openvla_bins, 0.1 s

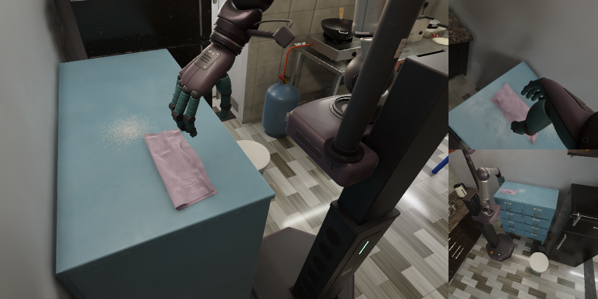R -32 -56 524, 0 71 71, -77 45 -45, 63, tips 15 8 125, 21 86 125, 4 86 125, -13 87 121, -28 88 109. Camera 1575, 2 -75 -66

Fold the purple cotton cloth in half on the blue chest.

done
